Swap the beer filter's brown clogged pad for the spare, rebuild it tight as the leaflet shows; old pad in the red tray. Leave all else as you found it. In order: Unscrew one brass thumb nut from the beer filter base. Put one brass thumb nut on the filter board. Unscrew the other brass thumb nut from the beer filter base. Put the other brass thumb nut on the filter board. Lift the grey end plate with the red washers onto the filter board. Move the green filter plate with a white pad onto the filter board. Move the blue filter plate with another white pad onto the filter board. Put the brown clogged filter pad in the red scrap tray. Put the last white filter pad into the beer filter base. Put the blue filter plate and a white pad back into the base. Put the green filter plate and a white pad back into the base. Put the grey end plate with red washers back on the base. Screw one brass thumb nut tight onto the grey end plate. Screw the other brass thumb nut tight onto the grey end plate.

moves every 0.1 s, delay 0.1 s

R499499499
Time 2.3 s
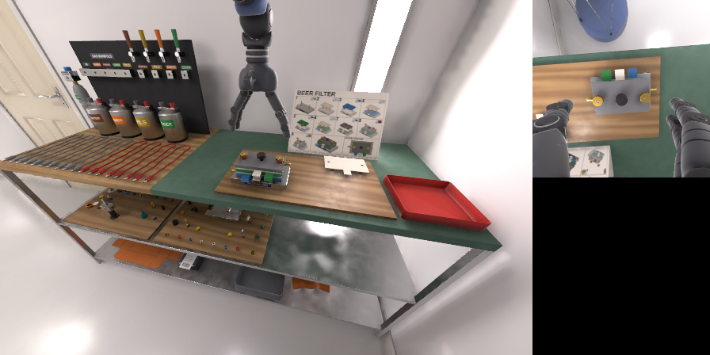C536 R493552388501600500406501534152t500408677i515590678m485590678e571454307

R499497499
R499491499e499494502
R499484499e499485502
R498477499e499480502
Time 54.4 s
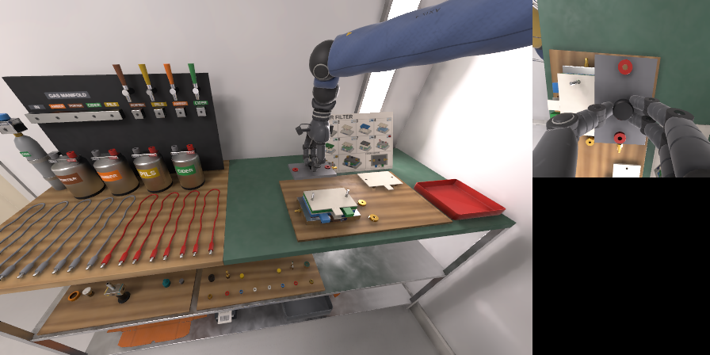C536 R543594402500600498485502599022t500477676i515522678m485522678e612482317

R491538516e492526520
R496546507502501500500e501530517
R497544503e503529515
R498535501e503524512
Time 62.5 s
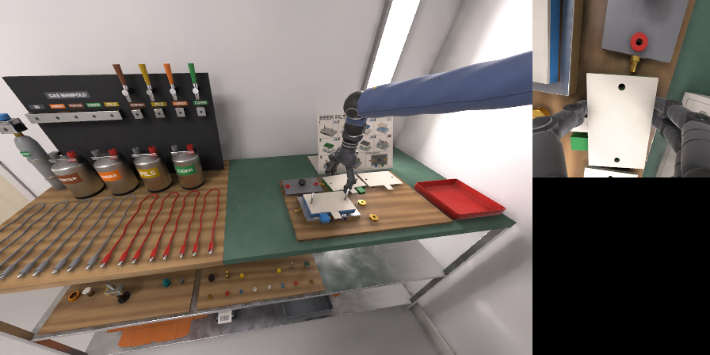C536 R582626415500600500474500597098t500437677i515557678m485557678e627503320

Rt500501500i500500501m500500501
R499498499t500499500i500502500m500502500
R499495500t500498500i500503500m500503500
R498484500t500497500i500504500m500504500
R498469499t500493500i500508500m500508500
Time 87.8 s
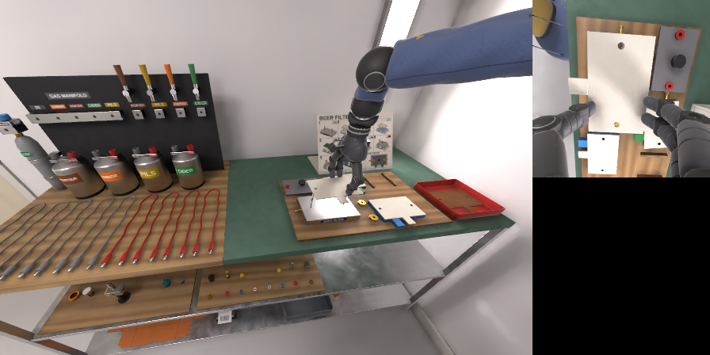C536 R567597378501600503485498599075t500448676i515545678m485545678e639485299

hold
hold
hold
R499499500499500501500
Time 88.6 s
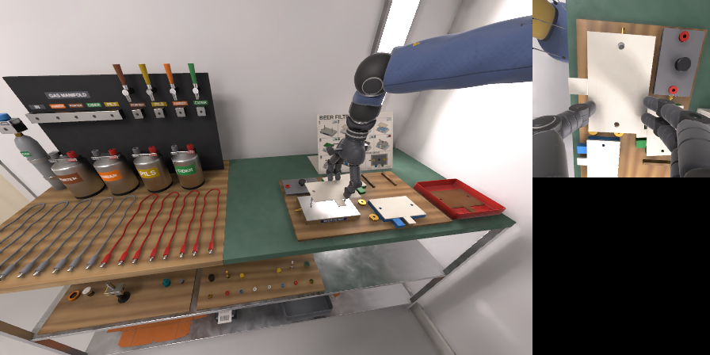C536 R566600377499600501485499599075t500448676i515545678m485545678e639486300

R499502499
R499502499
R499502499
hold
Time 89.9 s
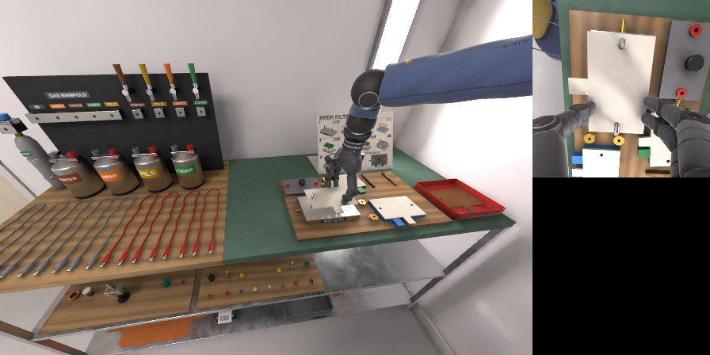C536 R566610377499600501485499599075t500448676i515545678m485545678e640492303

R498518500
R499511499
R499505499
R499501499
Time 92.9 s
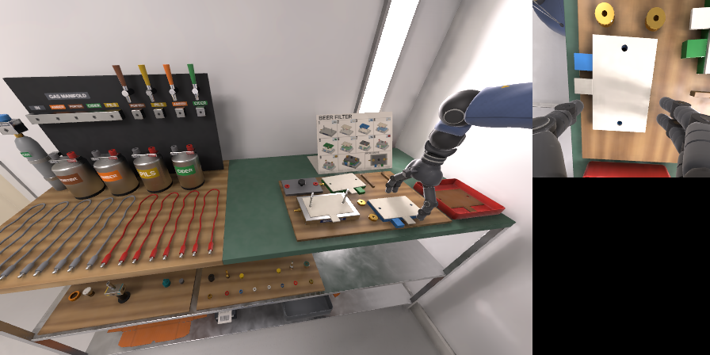C536 R634621377499600500486500599124t500426677i515573678m485573678e666502277

hold
hold
R499506498t500507500i500495500m500497500
R499512498500501500500i500494500m500496500
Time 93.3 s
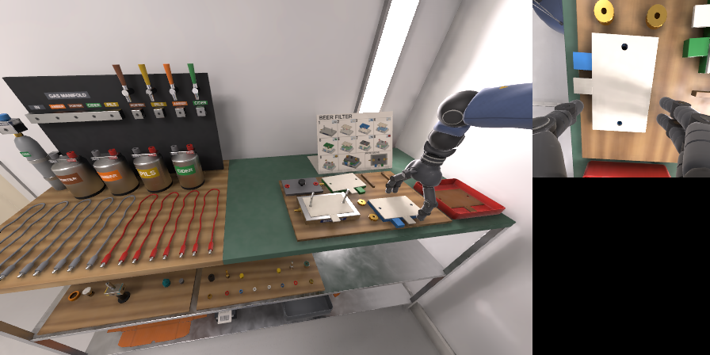C536 R634621377500600500486500599124t500426677i515572678m485572678e666502277

R499513499i500494500
R498508500i500494500m500496500
R498503499i500494500m500496500
Rt500501500i500494500m500495500
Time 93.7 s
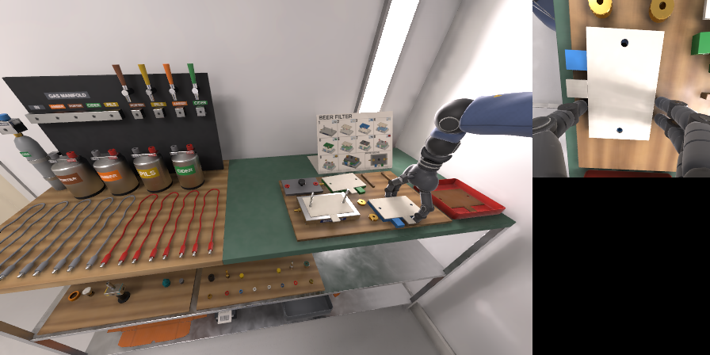C536 R634626377500600500487500599112t500432677i515565678m485568678e667505278

Rt500503500i500494500
Rt500503500i500494500
Rt500504500i500499500m500494500
hold
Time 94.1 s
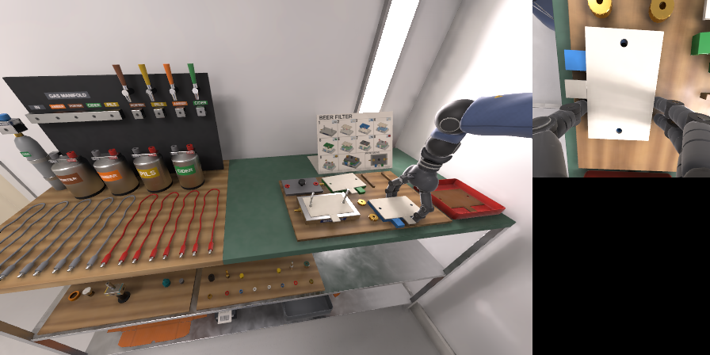C536 R634626377500600501487499599106t500435677i515560678m485567678e667505278

Rt500499500m500494500
Rm500494500
Rm500493500
Rm500493501
Rm500493501
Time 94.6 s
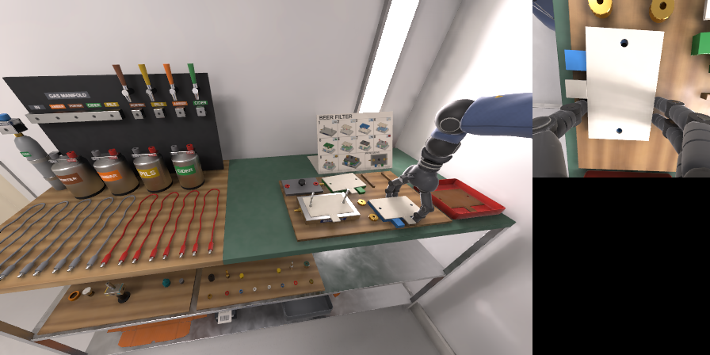C536 R634626377500600501487499599104t500434677i515560678m485561677e667505278

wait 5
Rm500499500
Rt500510500i500493500m500493500
Rt500518500i500487500m500487500
Rt500523499i500482500m500482500
Ri500482500m500482500
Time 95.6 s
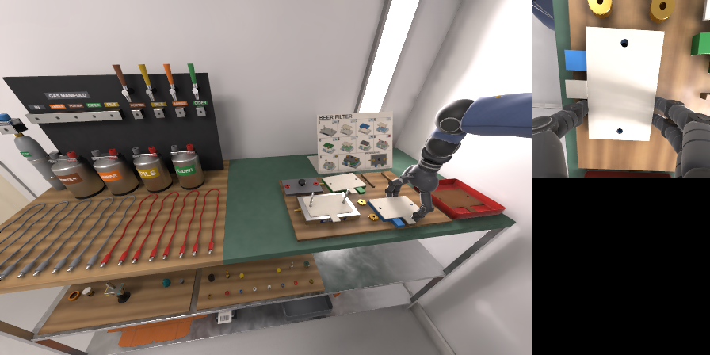C536 R634626377500600501486499599098t500438677i515559678m485560678e667505278

Rt500521499i500480500m500480500
R498498498
R495488498
R490475499e494488501
R480463500e490481502
R470459500e488479504
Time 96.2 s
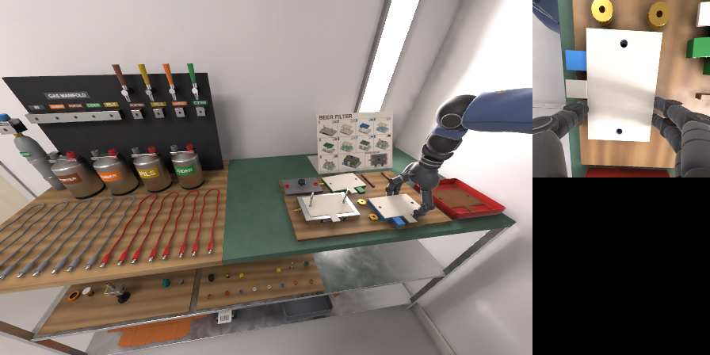C536 R632622376500600500487500599098t500438677i515558678m485558678e666502277

R466457500e487479504
R465458500e486480505
R462463499e485483507
R458470499e484485510
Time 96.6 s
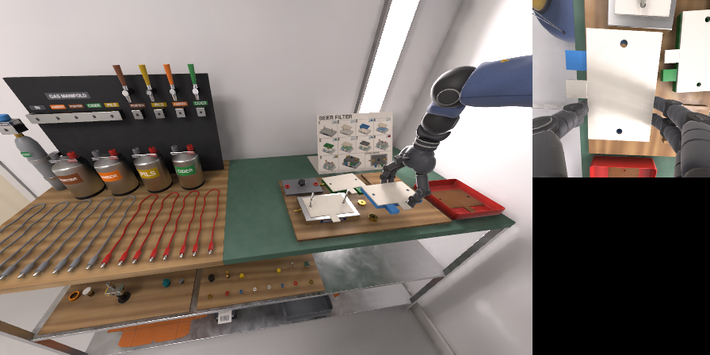C536 R617603376501600500487500599098t500437677i515558678m485558678e659491279

R452482500e484490515
R448492500e483495519
R447498500500499500500e478489519
R446498500e473482518
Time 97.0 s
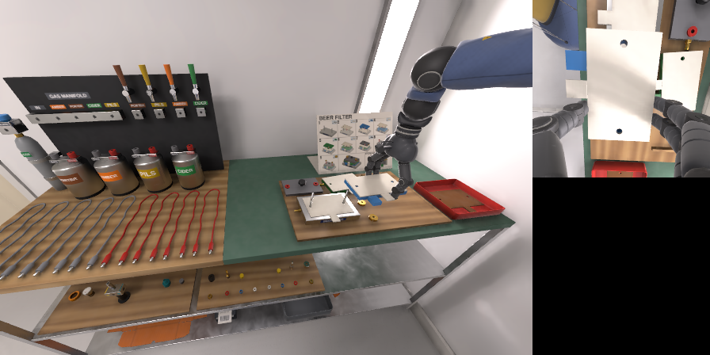C536 R600597376501600500487500599098t500437677i515558678m485558678e653487284

R447497499e475486519
R448497499e479495520
R451498500e481500520
R457500499e483501518
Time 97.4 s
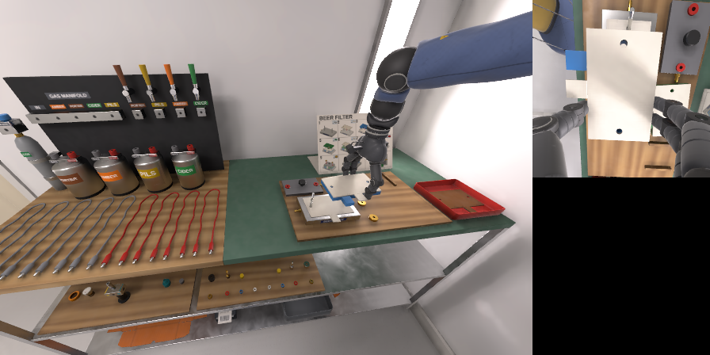C536 R575597376501600500486500599098t500437677i515558678m485558678e640480294

R472504499
R488508499
R497506499
hold
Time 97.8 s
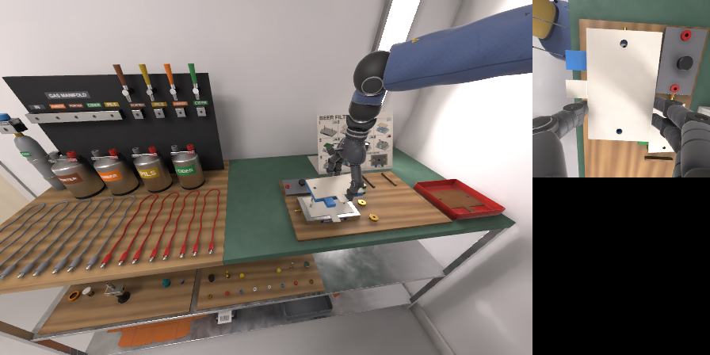C536 R566600376501600500486500599098t500437677i515558678m485558678e637482298

hold
hold
R498498500
hold
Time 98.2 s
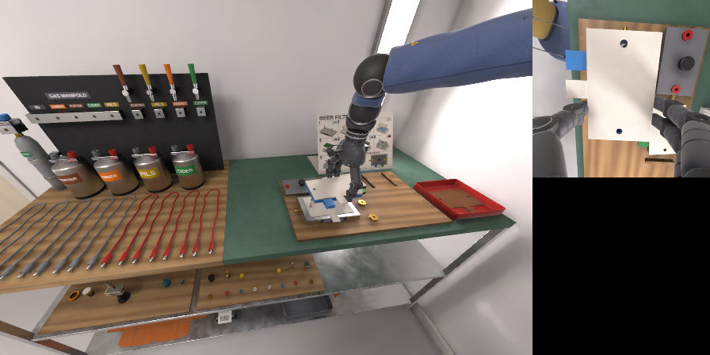C536 R566600376501600500486500599098t500437677i515558678m485558678e637482298

R498498500
R498498500
hold
hold
R499500500499501502500
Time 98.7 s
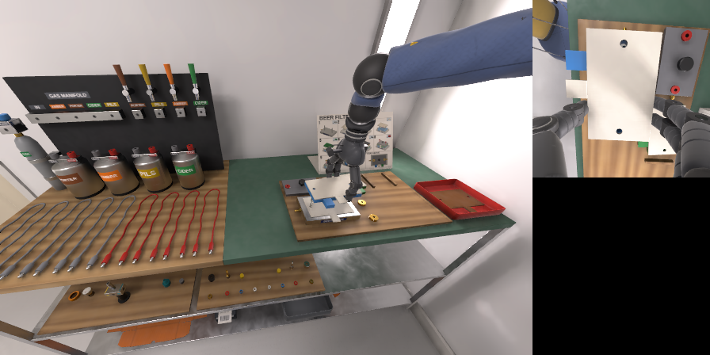C536 R566600376501600500486500599098t500437677i515558678m485558678e637482298

R500501501499501503500
R500502500
R499501500
R498501499
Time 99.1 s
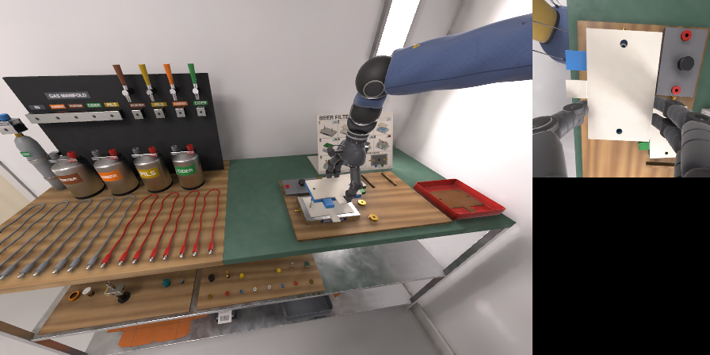C536 R566601376498600499487500599098t500437677i515558678m485558678e638483298

R498501499
R499502499
R499502500
hold
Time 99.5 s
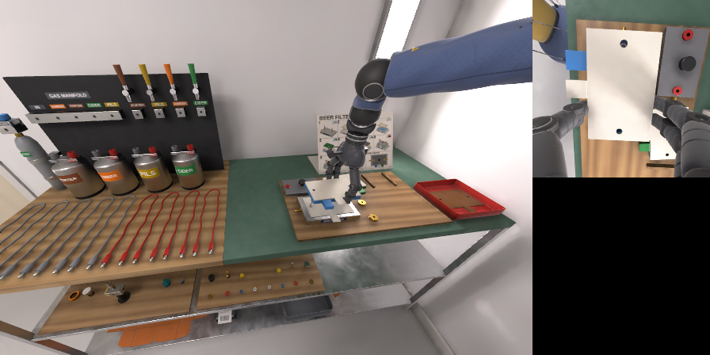C536 R566603376498600500487500599098t500437677i515558678m485558678e638484299

R499499499
hold
hold
hold
hold
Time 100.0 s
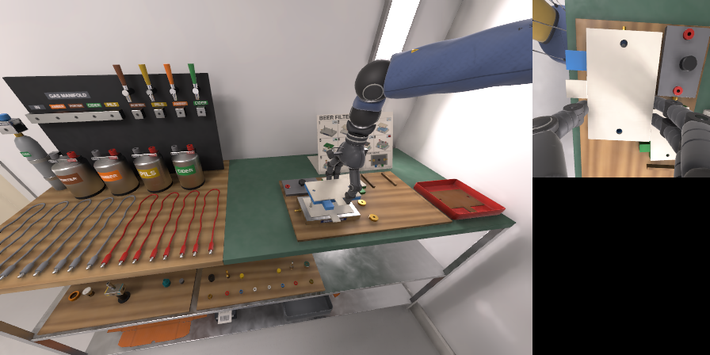C536 R566603376498600500487500599098t500437677i515558678m485558678e639485299

R498503499
R498509499
R499517500e501510507
R499522500e501512508
R499523499t500523499i500483499m500483499e503515508
